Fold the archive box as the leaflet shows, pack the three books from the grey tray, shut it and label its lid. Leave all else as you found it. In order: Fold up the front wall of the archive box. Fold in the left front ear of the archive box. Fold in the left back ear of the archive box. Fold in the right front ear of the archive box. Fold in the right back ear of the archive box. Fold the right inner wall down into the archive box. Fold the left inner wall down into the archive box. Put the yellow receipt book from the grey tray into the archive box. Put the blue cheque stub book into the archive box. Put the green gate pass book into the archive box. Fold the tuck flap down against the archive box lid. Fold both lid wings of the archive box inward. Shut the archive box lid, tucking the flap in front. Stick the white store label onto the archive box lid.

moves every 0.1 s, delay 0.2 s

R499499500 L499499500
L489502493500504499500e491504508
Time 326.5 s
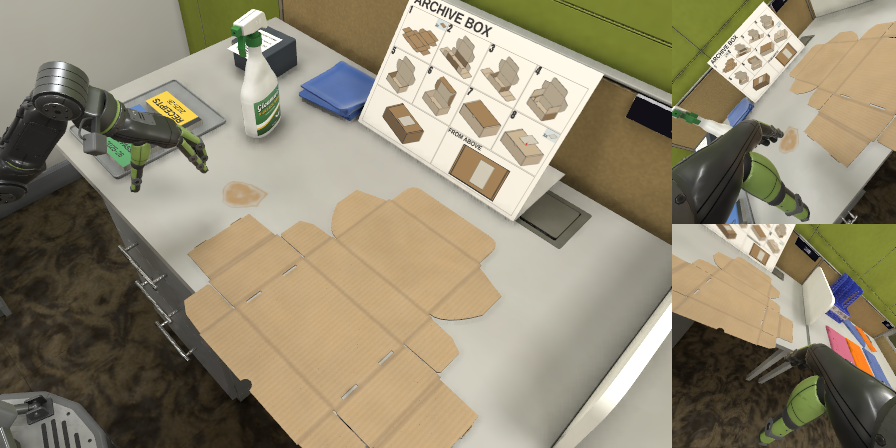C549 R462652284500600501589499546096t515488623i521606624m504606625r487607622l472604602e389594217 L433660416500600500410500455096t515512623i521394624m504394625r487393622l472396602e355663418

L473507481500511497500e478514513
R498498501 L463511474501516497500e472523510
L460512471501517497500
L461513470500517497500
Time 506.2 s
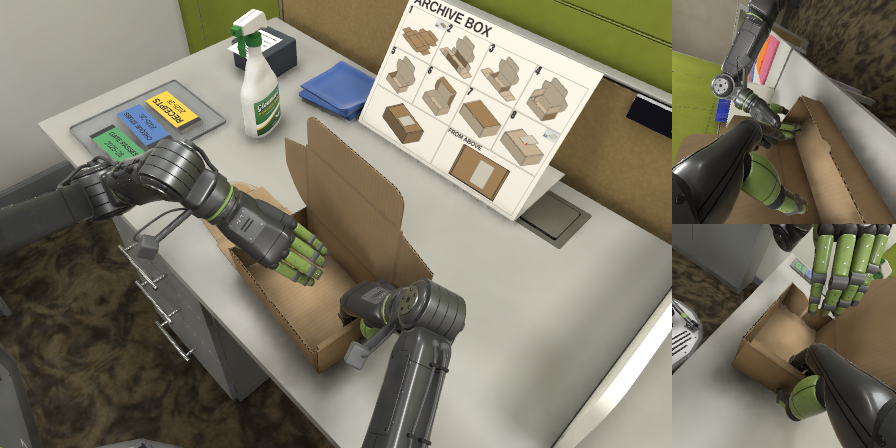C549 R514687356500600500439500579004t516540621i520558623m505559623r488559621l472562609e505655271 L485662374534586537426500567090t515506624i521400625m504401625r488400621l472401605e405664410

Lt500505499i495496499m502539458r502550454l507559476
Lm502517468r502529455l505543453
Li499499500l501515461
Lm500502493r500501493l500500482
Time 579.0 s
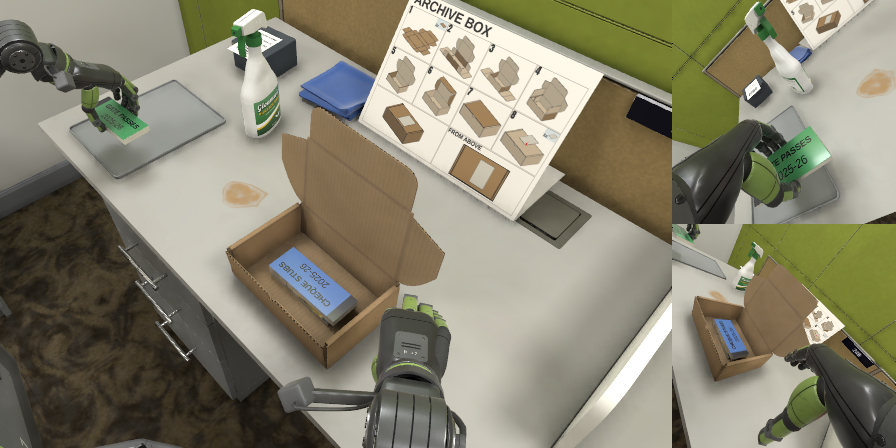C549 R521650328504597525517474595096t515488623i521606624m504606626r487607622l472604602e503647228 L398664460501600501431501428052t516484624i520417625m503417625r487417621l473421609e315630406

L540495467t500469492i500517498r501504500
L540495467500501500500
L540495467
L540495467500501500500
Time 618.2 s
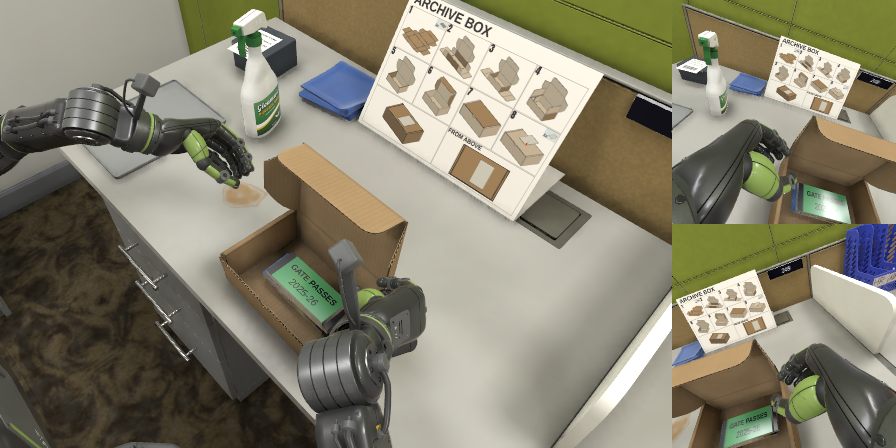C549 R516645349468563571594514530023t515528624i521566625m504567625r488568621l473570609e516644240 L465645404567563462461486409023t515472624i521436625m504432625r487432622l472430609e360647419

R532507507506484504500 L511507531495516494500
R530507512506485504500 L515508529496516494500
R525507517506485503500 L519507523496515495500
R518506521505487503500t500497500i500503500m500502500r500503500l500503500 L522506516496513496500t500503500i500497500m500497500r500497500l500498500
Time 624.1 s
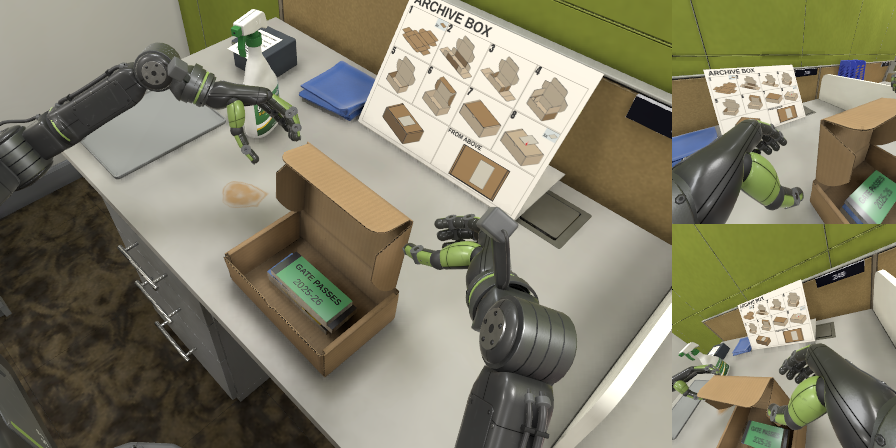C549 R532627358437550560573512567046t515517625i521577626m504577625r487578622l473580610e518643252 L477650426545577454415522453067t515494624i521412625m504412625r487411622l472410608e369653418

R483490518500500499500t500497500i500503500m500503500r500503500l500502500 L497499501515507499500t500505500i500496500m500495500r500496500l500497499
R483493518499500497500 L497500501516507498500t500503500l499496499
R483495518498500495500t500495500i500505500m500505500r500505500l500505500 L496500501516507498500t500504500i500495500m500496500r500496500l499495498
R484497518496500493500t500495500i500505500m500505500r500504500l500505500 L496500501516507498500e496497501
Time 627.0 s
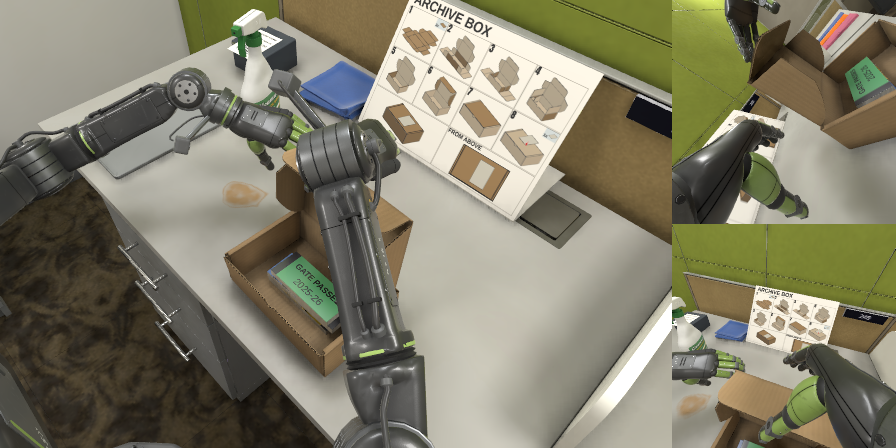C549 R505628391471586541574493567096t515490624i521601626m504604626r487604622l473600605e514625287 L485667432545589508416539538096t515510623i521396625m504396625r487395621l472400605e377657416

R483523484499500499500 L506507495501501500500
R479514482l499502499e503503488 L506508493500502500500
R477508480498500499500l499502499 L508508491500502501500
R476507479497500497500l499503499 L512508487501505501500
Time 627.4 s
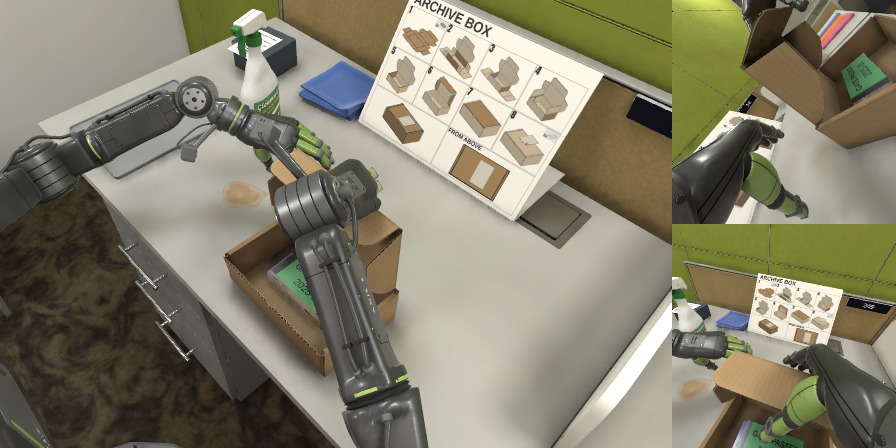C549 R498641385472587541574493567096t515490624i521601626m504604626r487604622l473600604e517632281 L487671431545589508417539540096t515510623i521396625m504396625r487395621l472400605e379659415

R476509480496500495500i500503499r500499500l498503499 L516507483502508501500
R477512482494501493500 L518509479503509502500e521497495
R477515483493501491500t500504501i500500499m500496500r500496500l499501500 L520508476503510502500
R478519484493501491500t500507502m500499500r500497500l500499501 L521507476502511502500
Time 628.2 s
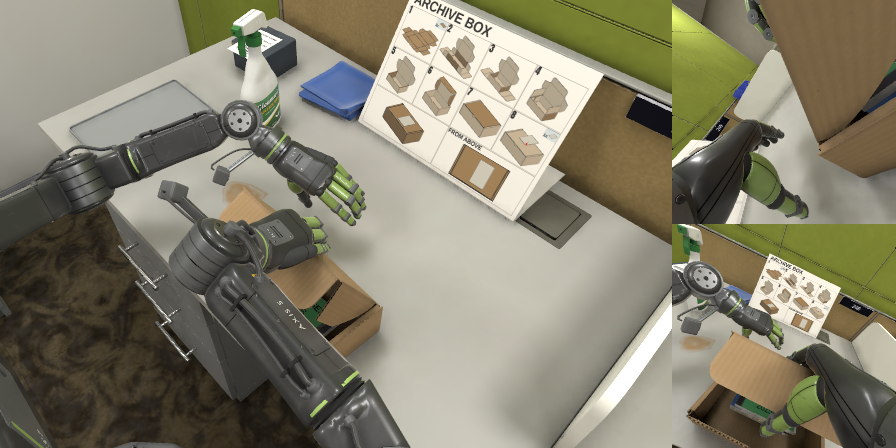C549 R481653370491596528573487567090t516496625i521599626m504602626r487601622l472602604e516630282 L502680414542591502428532561096t515510623i521396625m504396625r487395621l472400604e396659410

R499501500499500501500t499506501i500495501m500497500r500497501l500501500
R499501499499500502500t500505501i500496501m500498500l500501500 L499499499
R497502498500501506500t500501500i500498500m500499500r500499500 L495499496
R494503497501502509500t501497500i500501500m500501500r500501500l500501500 L492499493501501500500
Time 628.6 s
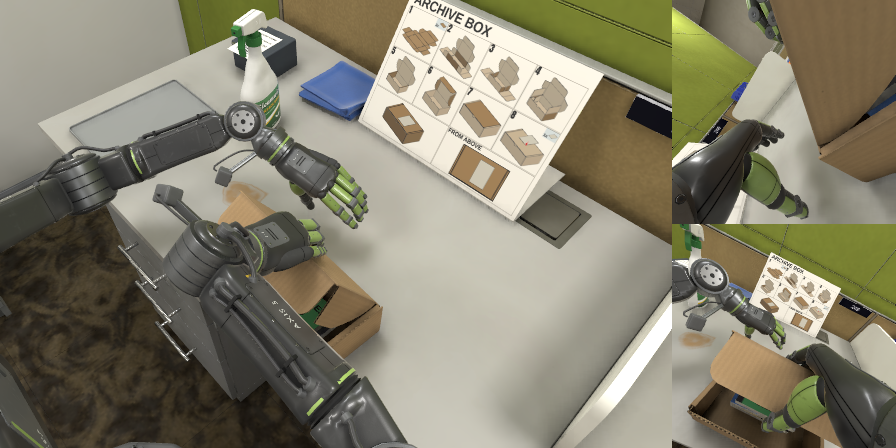C549 R481654369492596527573487567086t515500626i521600626m504602625r487601621l472602603e516629283 L502680414542591501428532561096t515510623i521396625m504396625r487395621l472400604e397659410

R492504496498502507500t501496500m500503501r500502500 L491499491
R493504496494501504500i500501500 L491499491500501500500
R494503497490500506500t500499500 L490499492
R495501498488500508500m500499500 L491499493499501500500
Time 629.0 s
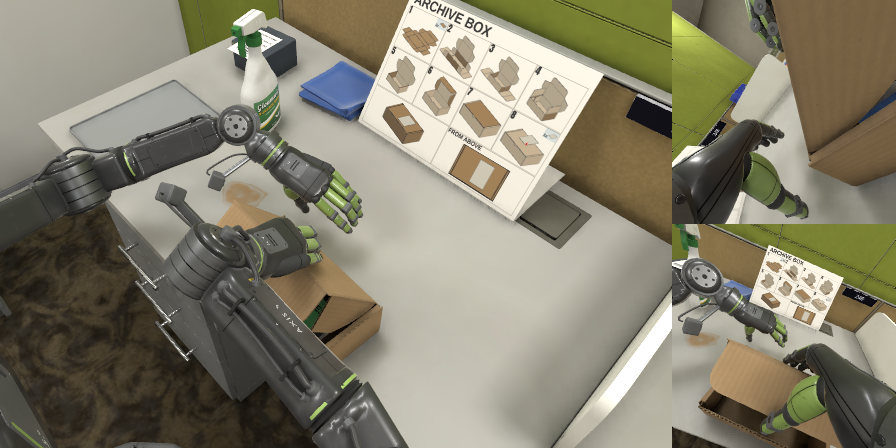C549 R478655368485595526575494565091t516497626i521601626m504605626r488605621l472603603e516631282 L499680411542591502428532562096t515510623i521396625m504396625r487395621l472399604e394660411

R497499499492500506500 L495499495
Rm500498500r500498501 L498499497500501500500
Rm500498500
Rr500497501
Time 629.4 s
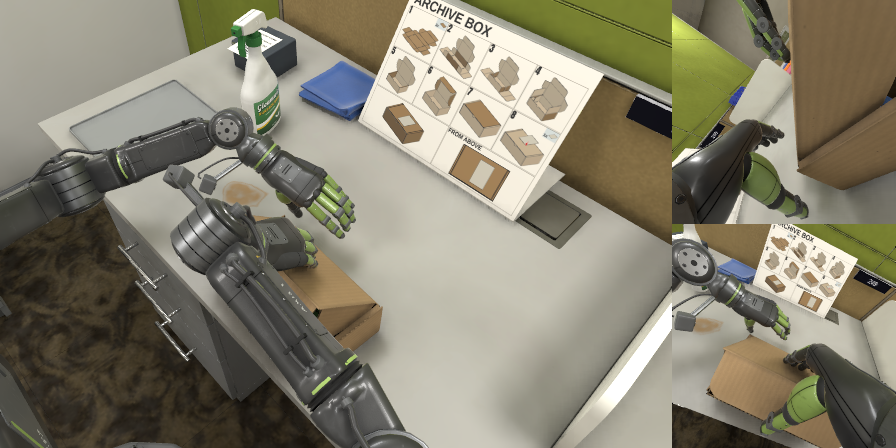C549 R477656367477596514575508565093t516496625i521601626m504606626r487605621l472603603e515629286 L497680409542591501429532563096t515510623i521396625m504396625r487395621l472399604e390662411

Rm500497500
L499499500
R499500499i500499500r500497501 Ll500498499
Rt499497499i500499500
R500500500t499498499i500502499r500499500l500496503 L503499493501502500500
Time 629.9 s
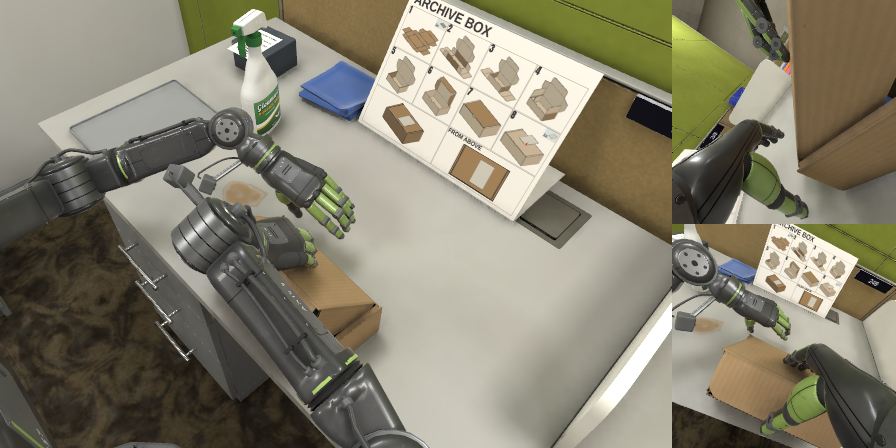C549 R477656367477596514575508565092t516496625i521601626m504605625r487604621l472603603e515629286 L497680409542591501430532563096t515510623i521396625m504396625r487395621l472399604e390662411

R501500501t499504500i499500500m500498500 L507501484501505501500
R501500501t500505501i500499500r500499500 L509502479501506501500
R502499501t500506501i500496501m500496500r500498500l500498501 L508502479502506501500
R502499502l500499501 L504501480502506501500
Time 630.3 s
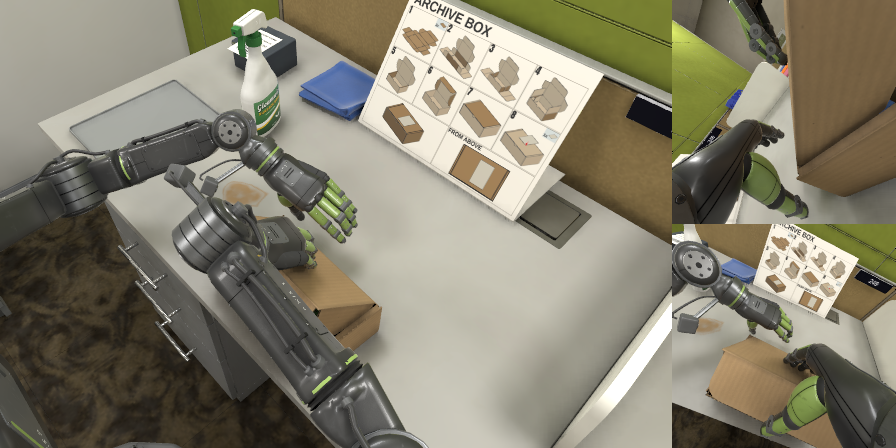C549 R477656367477596514575508565092t515496625i521602625m504604625r487604621l472600605e515629286 L498680406541591500432531566096t515510623i521396625m504396625r487395621l472397603e393662410

R501500502501500500500t500503500 L501501481501505501500
R501502501503500496500t500502500i500498501m500498501r500498501e501498497 L499500487
R500504500507500490500 L499500494500501500500
R499505500509500487500t500502500i500498500m500498500l500499500
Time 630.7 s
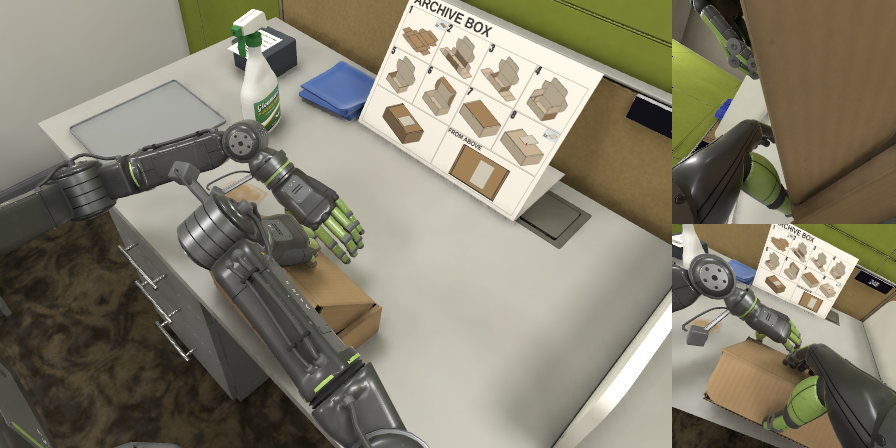C549 R478656368477596515575508565083t515501626i521598626m504601625r488602621l473597606e515630286 L500681397540592498437528572096t515510623i521396625m504396625r487395621l472397603e397662409

R498506499510500486500
R497505498509500487500r500501500 Lt501501500
R496504497507500489500t499502500m500499500l500500501
R496503497505500493500t500502500i500498500
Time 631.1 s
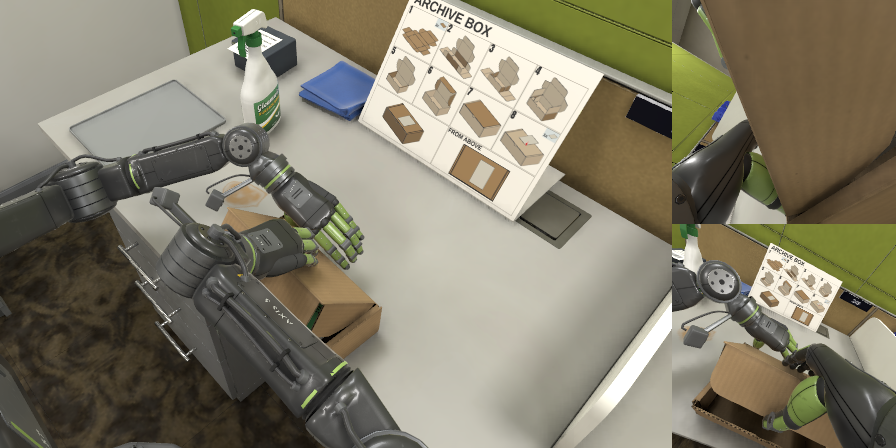C549 R479658369494596527575486565080t516503626i521596627m504599625r488601622l473596606e515630285 L500682396539592498438528573096t515510623i521396625m504396625r487395621l472397603e397663408

hold
Ri500497500m500497500
Rt500503500i500496500l500499501
Rt500505500i500495500m500496500
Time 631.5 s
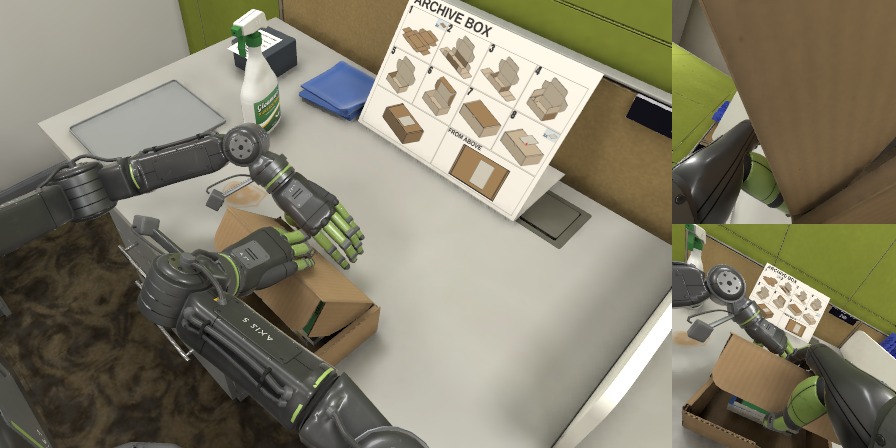C549 R478659368505594534572473563080t515504626i521597626m504599625r488601622l473596607e515631286 L500682396539592498438528573096t515511623i521396625m504396625r487395621l472397603e397663408

R500500500498500502500t500507500i499494501
R501502500495499505500t501508500i499493501m499494500l499499501
R501505500493498507500t501509500i499492501l499499501
R501509500492499507500t501510500
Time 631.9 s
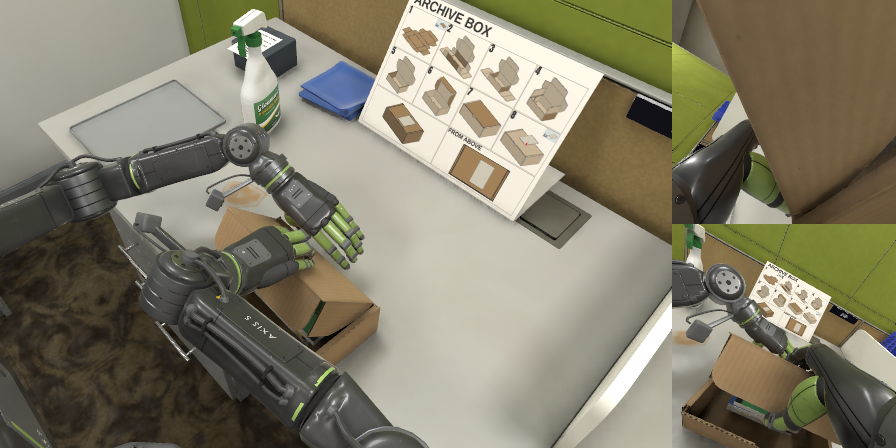C549 R478659369503595532573476564077t515505625i521596625m505598625r488601622l473594607e515631286 L500682396539592498438528573096t515511623i521396625m504396625r487395621l472397603e397663408

R501512500492500507500t500505500i500494501m500496501
R501509500494500507500t500499500m500497501r500501500l500499500
R500507500496500505500t499497500i500499500m500498501
Rt500497499i500501499m500498500
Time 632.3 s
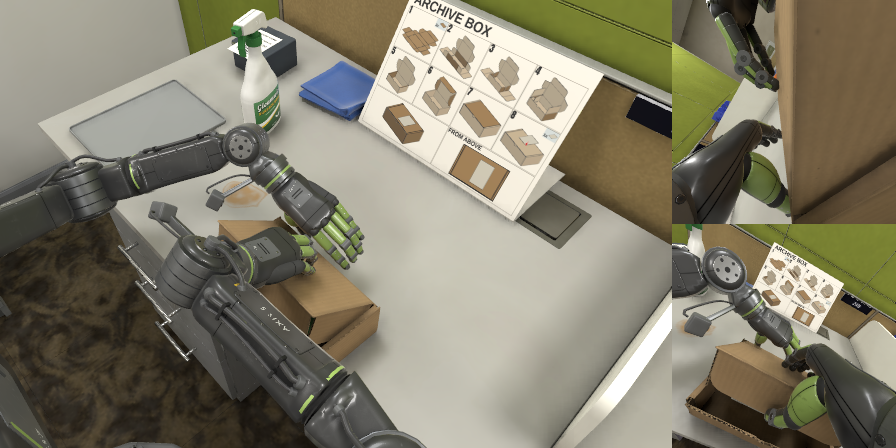C549 R479662369494597523574489567069t516510625i521592626m504595625r488602622l473591609e515632285 L500682396539592498438528573096t515511623i521396625m504396625r487395621l472397603e397663408

R499502499498500501500t500498499m500499500r500501499
Rt500499500i500502500
Rt500499500
Rr500499500
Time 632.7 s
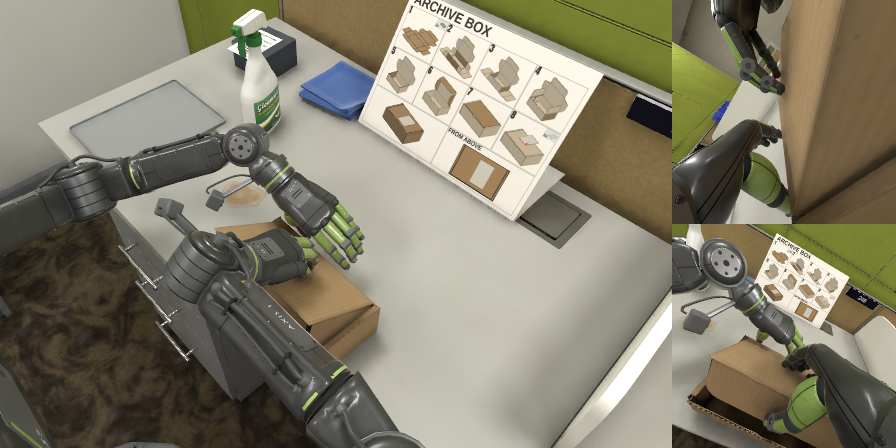C549 R479663368492597521574492567075t515504624i521593625m504596625r488603622l473588610e515632285 L500682396539592498438528573096t515511623i521396625m504396625r487395621l472397603e397663408

hold
hold
R498503499500500499500t499500500
R497505499500500498500t500507500i500497500m500497500r500499500
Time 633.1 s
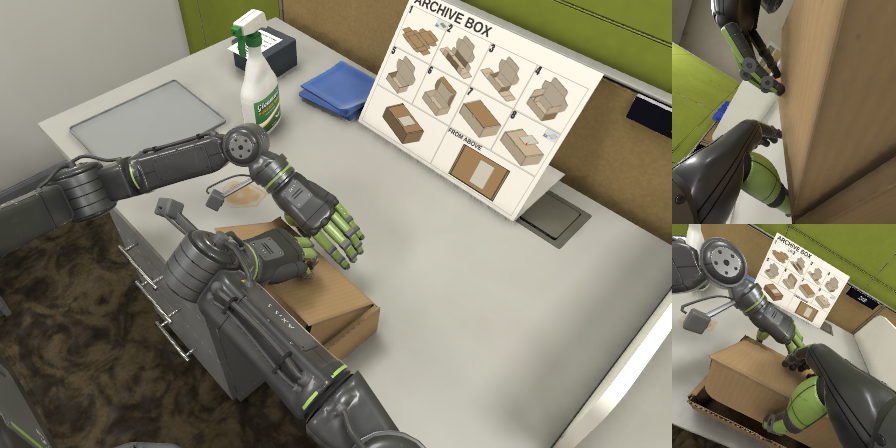C549 R479663368492598520574492567078t515502624i521594626m504596625r488602621l473588610e515632286 L500682396539592498438528573096t515511623i521396625m504396625r487395621l472397603e397663408

R496506497499500498500m500497501
R495507496498500498500r500499500e499498503
R495507496497500499500r500498500
R495506496497500500500
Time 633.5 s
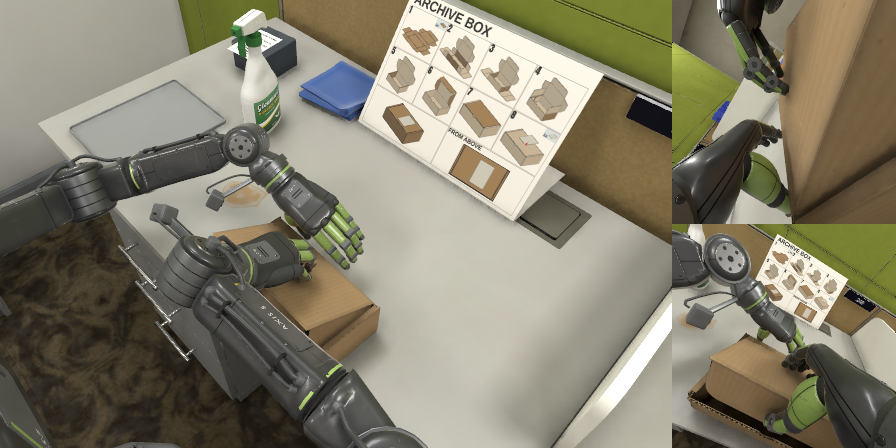C549 R478665368495598520574490567075t515505624i521592626m504597625r488601621l473588610e515632286 L500682396539592498438528573096t515511623i521396625m504396625r487395621l472397603e397663408

R496504497t500506500i500496500m500493500l499503499
Rt500507500i500495500r500498500
Rt500508500i500495500m499491500
Rt500510500i500495500m499490500r500498500
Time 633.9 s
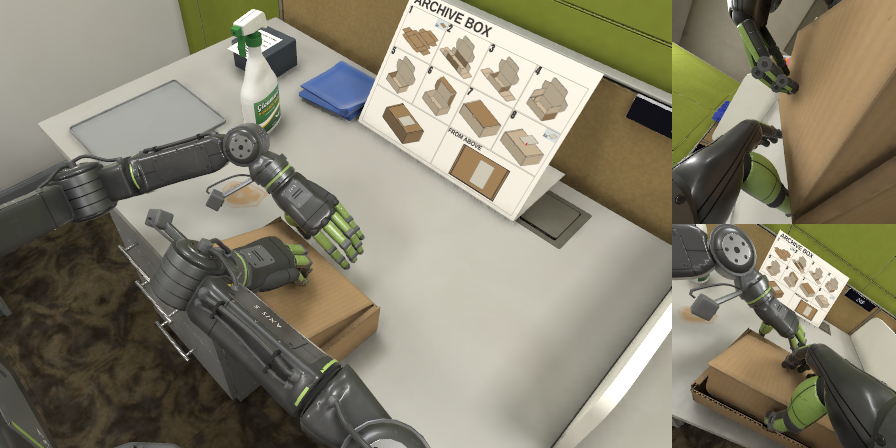C549 R477667367496598518574490567073t515507624i521591626m505599625r488600621l473588610e515632288 L500682396539592498438528573096t515511623i521396625m504396625r487395621l472397603e397663408

Rt500511500i500494500r500498500l499502499
Rt500511499i500493500m500489500r500497501
Rt501512499i500492500m500488500
Rt501513499i500491500m500488500r500498500
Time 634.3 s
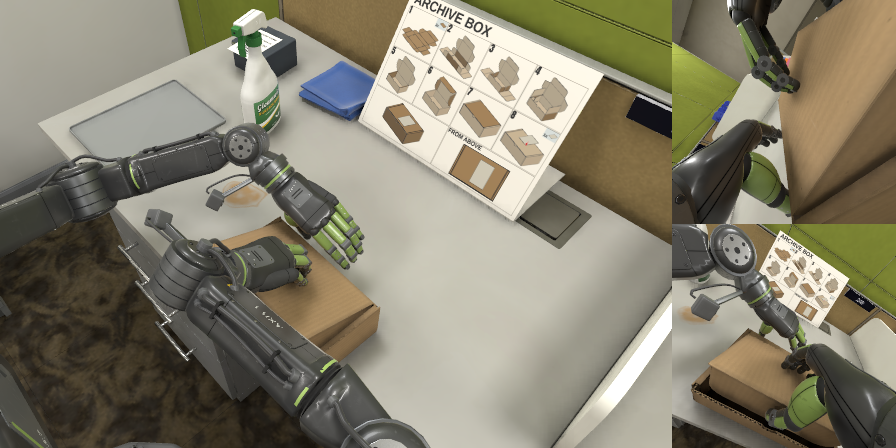C549 R477666367497598518573490567067t515511625i521589625m504597625r488597621l473587610e515632288 L500682396539592498438528573096t515511623i521396625m504396625r487395621l472397603e397663408

Rt500509499i499493500m500488500
Rt500505499i499495500
Rt500501499i500497500m500491500
Rt500499500i500498500r500499500
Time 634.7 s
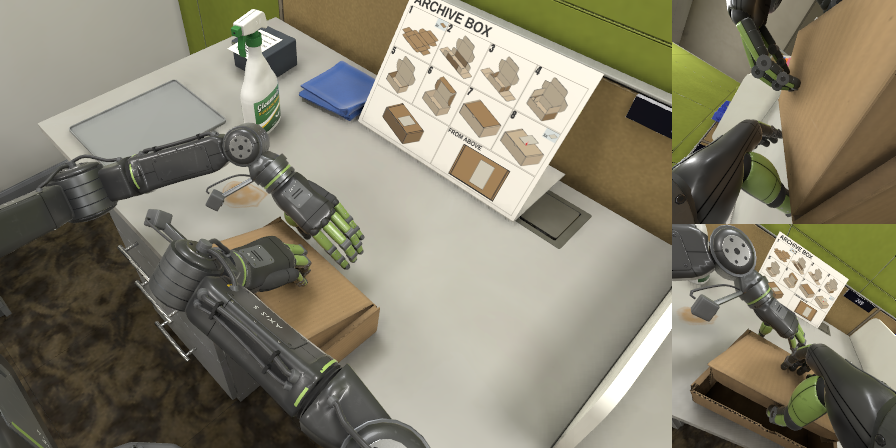C549 R477666367497598519574490567060t515515624i521586625m504595625r488594622l473587610e515632288 L500682396539592498438528573096t515511623i521396625m504396625r487395621l472397603e397663408

Rt500499500i500499500m500492500
Rt500499500
hold
Rt500501500i499500500m500493500l499504499
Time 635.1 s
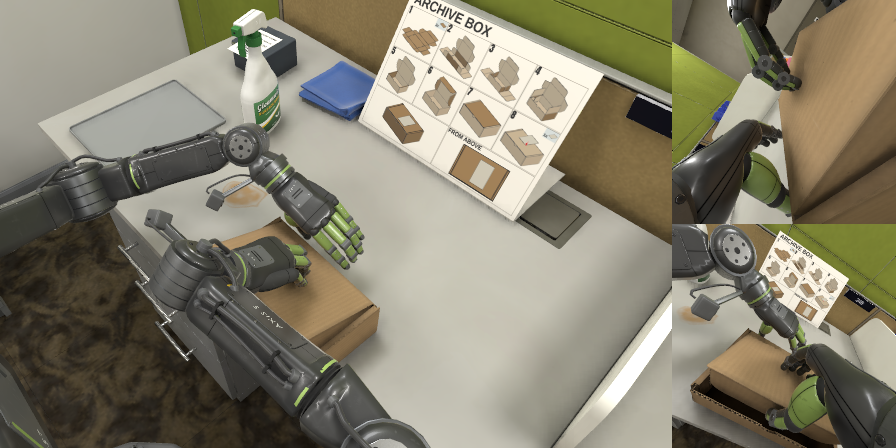C549 R477666367497598518574490567065t515510624i521586625m504594625r488594622l473587610e515632288 L500682396539592498438528573096t515511623i521396625m504396625r487395621l472397603e397663408

hold
Rt500502500
Rt500502500
Ri501500500
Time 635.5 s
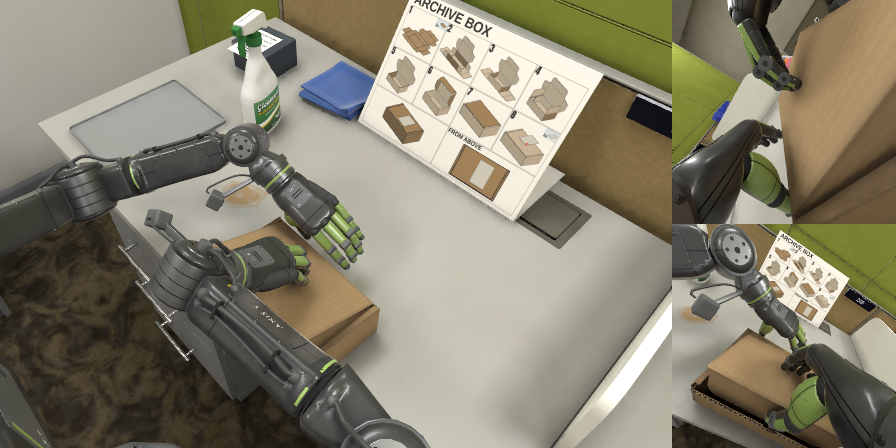C549 R476667367496598518574490567067t515508624i520586625m504594625r488594622l472590609e515632288 L500682396539592498438528573096t515511623i521396625m504396625r487395621l472397603e397663408

Rt500502500
hold
hold
hold
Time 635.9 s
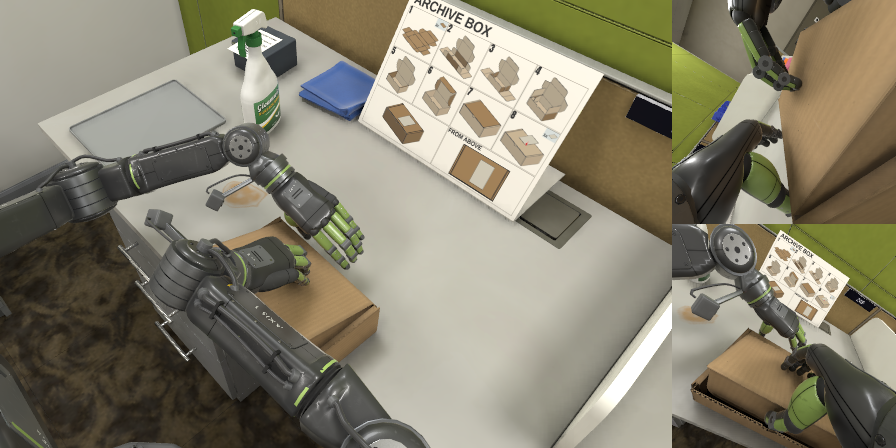C549 R476667367496598518574490567068t515507624i521586625m504594625r488594622l472590609e515632288 L500682396539592498438528573096t515511623i521396625m504396625r487395621l472397603e397663408

R497500498498500501500t500501500i500501500m500494500l500501500
R495500497496501501500t500498500i500503500m500496500l500502499
R493501495496501499500t500486500i500512501m499508501r500511500l501508497
R492503494497500498500t500481499i500515500m499510500r500510500l500513494
R493507495497500496500m499511500r500508500
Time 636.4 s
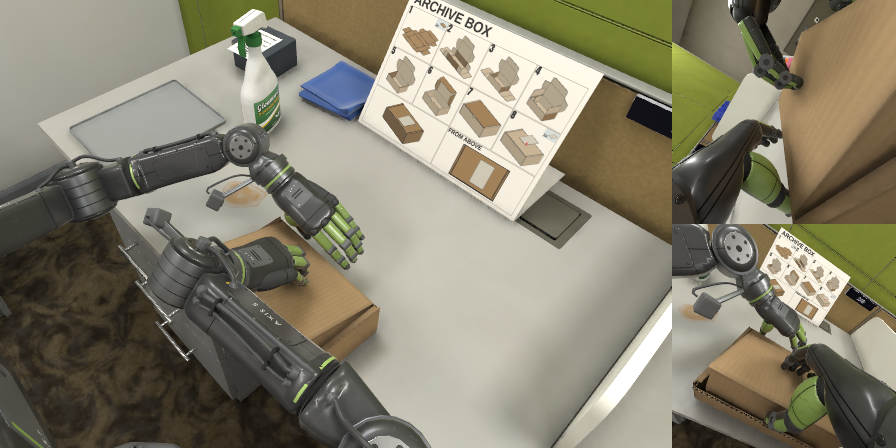C549 R476667366496599516574492567069t515507624i521588625m505594625r488594622l473590609e514631289 L500682396539592498438528573096t515511623i521396625m504396625r487395621l472397603e397663408

R495511497498501495500t500495499i500505499
R497513498501501495500t500499500i500503499m500504501r500502500
R499513499503500496500t500502501i499499500m500498501r500499500l499499500
R501512500503500497500m500496501r500498500
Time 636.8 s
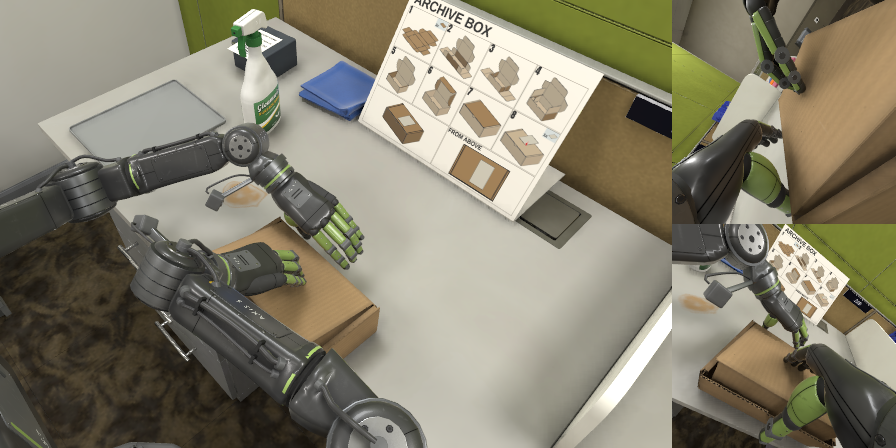C549 R473669365503599513574490567096t515489623i521603625m504607625r488604622l473603603e513631293 L500682396539592498438528573096t515511623i521396625m504396625r487395621l472397603e397663408

R501511500502500498500t500504501i500497500m500494500r500496500l500496502
R502508501t500506500m500495500r500496500
R504505503t500511500i500495499m500489500r500490500l500495502
R505504503t500505500i500495499m500487501r500496500
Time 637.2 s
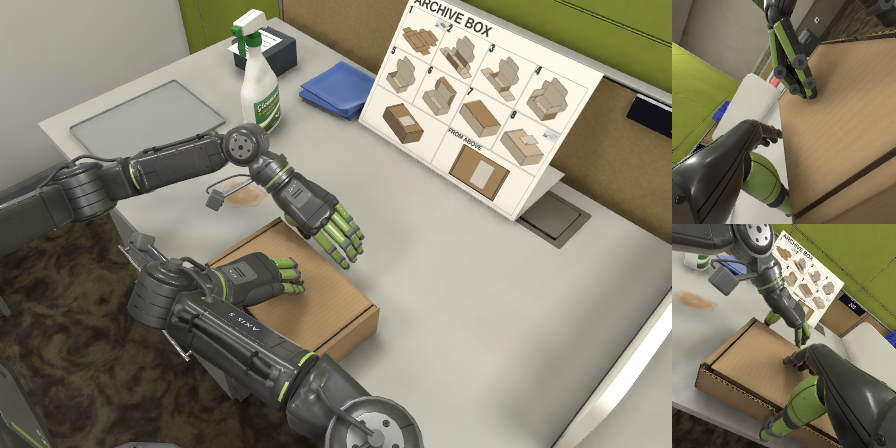C549 R474674365508598517573483566096t515492624i521598626m504606625r488602622l473598605e512634293 L500682396539592498438528573096t515511623i521396625m504396625r487395621l472397603e397663408

R505503503t500505500i500495498m500493501r500496500
Rt500501500i500499499m500493501r500497500
R501504500t500507501m500497501r500495500l499502500
R501504500t501520501i500494501m500494501
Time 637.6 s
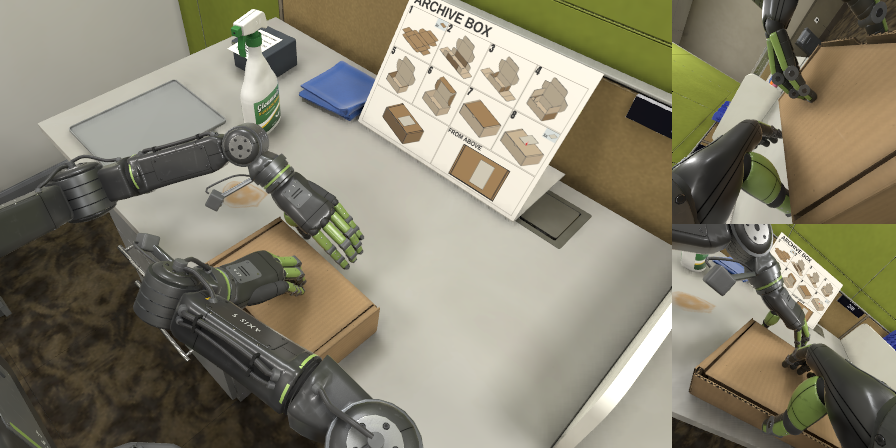C549 R475674367509598518573481566082t515498624i521592626m504598624r488595622l474590609e513634293 L500682396539592498438528573096t515511623i521396625m504396625r487395621l472397603e397663408

Rt501531499i500488501m500491501
Rt501527499i500490501
Rt501522499m500490501r500497500l500498501
R500504499t501516499i500492500m500491501r500496500l500497501 L501498500
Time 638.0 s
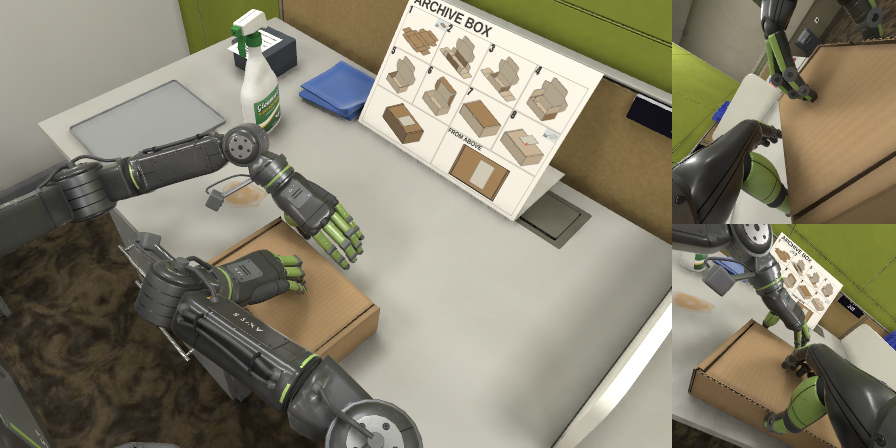C549 R475674367509598518573481566075t515504625i521590626m504598624r488591622l473592608e513634293 L500682395539592498438528573096t515511623i521396625m504396625r487395621l472397603e397663408

R498503497t500508501i500497501m500494501r500501500l499500500 L503495503
R495500495t500497501i500503500m500497501r500505500l500504498 L505491507500498500500e503491501
R494490494500500500500t500483499i500512499m500505500r500513500l499511495 L502484507499495499500e497489505
R495479495501500498500t500480498m500506500l500509496 L497479506499492498500e491492507
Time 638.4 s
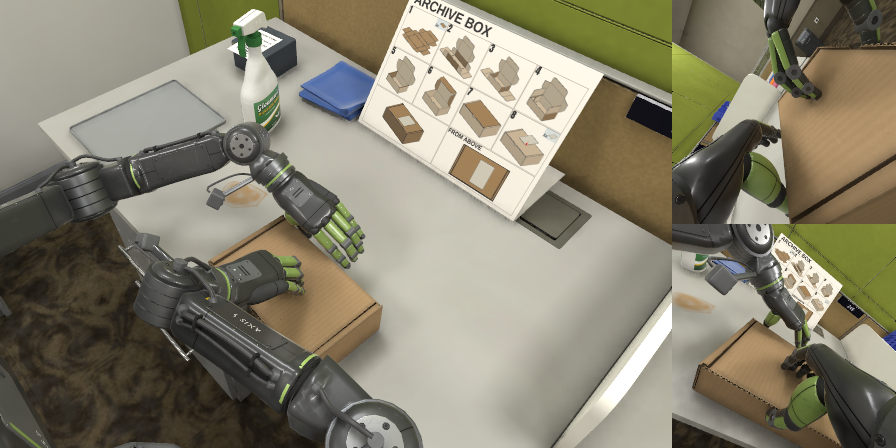C549 R475674366509598518573481566067t515510625i521588626m504596625r488588622l473590609e513634293 L501681396539592498438528573096t515511623i521396625m504396625r487395621l472397603e398662408

R496471497502500497500t500487498i500509499r500508499l500506497e498481502 L493476506499491498500
R496472497503500497500e498477500 L494477506498492498500
R498483498t500499500r500501500e498482499 L497486503
Re500494499 L499495500500498500500
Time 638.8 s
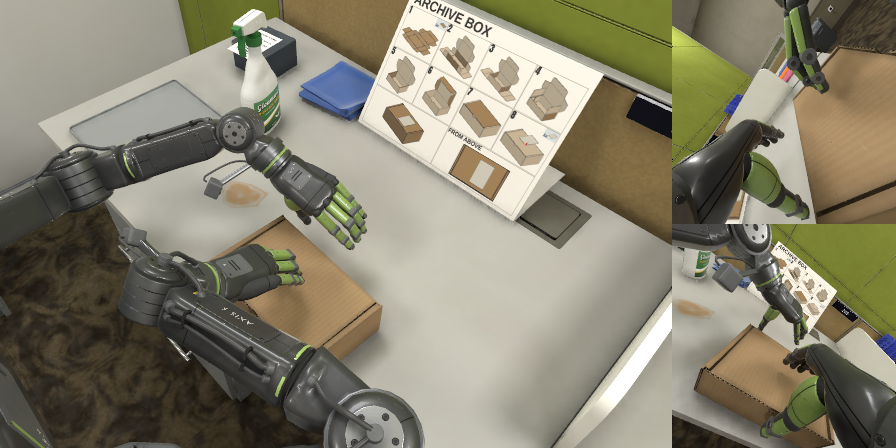C549 R473667365512597520572478565093t515493624i521600625m504601625r488601622l472600604e512629294 L501673400541591501431531566096t515511623i521396625m504396625r487395621l472397603e395658411

L500499499
hold
hold
hold
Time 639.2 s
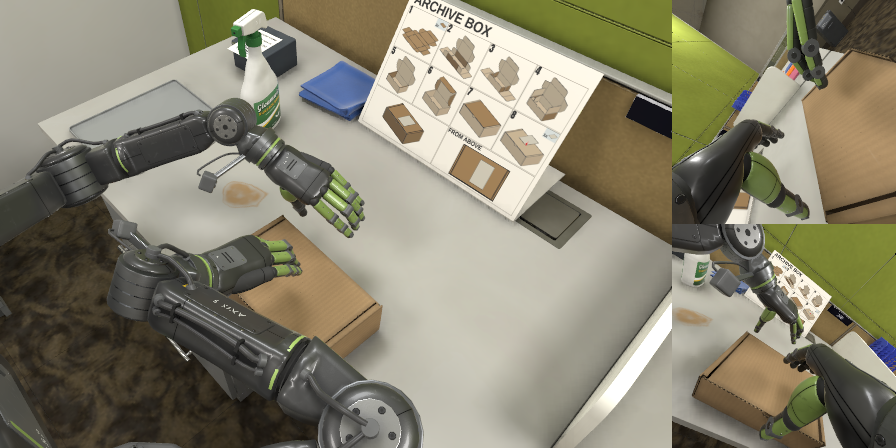C549 R473662364513597521572476565095t515492624i521601625m504602625r488602622l472601604e512624294 L500669401542591501428532562096t515511623i521396625m504396625r487395621l472397603e393657412

R499498499
L500498498
hold
hold
hold
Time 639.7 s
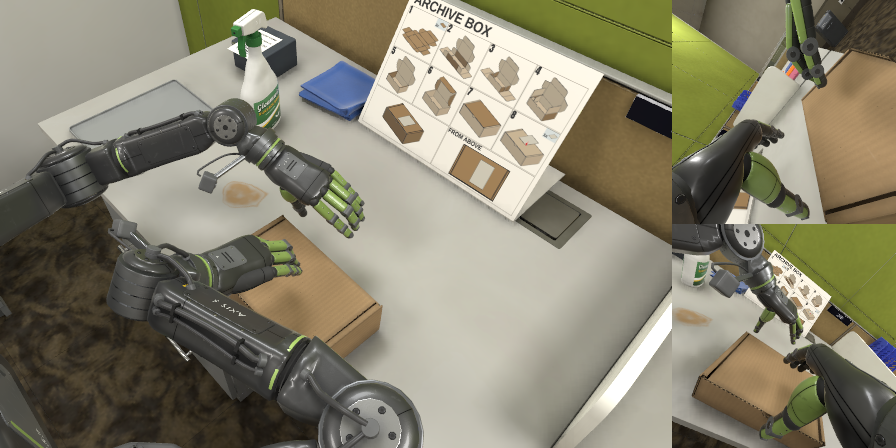C549 R473662364513597521572476565095t515492624i521601625m504602625r488602622l472601604e512624294 L500670401542591501428532562096t515511623i521396625m504396625r487395621l472397603e393657412

R499497499 L499498499
R499492499e500493500 L499493499e501494500
R500485499e500486500 L500485500e501487499
R500479499e500480500 L500478500e501480499
R500475499e500477500 L499474499e501477500
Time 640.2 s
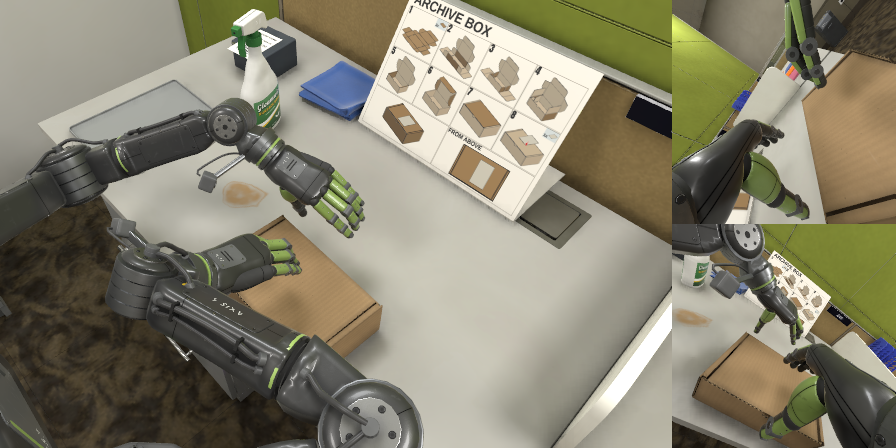C549 R473661364513597521572476565095t515492624i521601625m504602625r488602622l472601604e512623294 L500668400542591501428532562096t515511623i521396625m504396625r487395621l472397603e393656412

R499472499e500475500 L499472499e501475500
R499474499e500476500 L500474499e501476500
R499476499e500478500 L500476499e501477500
R500479499e500480500 L499478499e501479500
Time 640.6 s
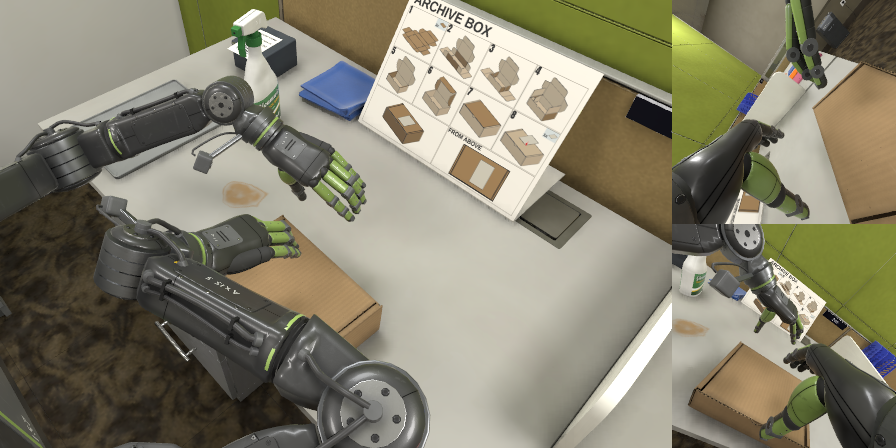C549 R473650364513597521572476565095t515492624i521601625m504602625r488602622l472601604e512613294 L500658400542591501429532562096t515511623i521396625m504396625r487395621l472397603e394646412

R500479499e500480500 L499479499e501480500
R500479499e500480500 L499479499e501480500
R499478499e500480500 L499479499e501480500
R499479499e500481500 L499479499e501481499
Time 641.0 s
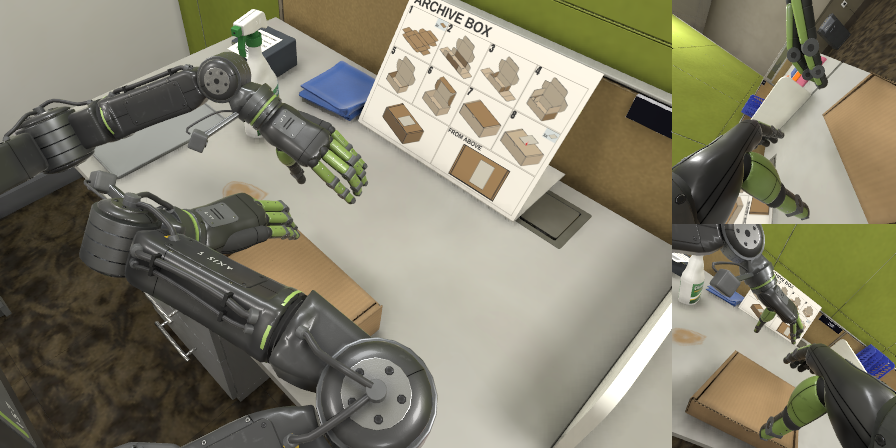C549 R473641364513597521572476565095t515492624i521601625m504602625r488602622l472601604e511603294 L500648400542591501428532562096t515511623i521396625m504396625r487395621l472397603e394636412

R499482499e500481500 L500482499e501481499
R500488499e500485500 L500487499e500484499
R500494499
hold
